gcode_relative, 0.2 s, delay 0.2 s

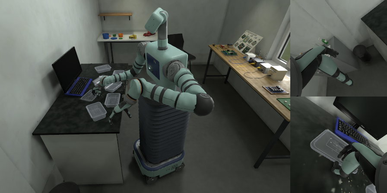R 463 -413 2, 13 8 -99, 63 -78 3, 7, tips 15 26 90, 15 53 92, 5 37 62. L 420 301 303, 0 0 -100, -100 0 0, 81, tips 13 10 103, 18 -89 104, 3 -90 105. Base. Camera 562 919 881, -33 -75 -57, -91 41 0

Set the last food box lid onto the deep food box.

T1 G91 G1 X-0.6 Y-0.1 Z-0.3 A0.0 B0.0 C0.0 S4.2
T1 M100 (thumb) -0.1 3.1 0.0
T1 M100 (index) 0.6 -3.4 0.6
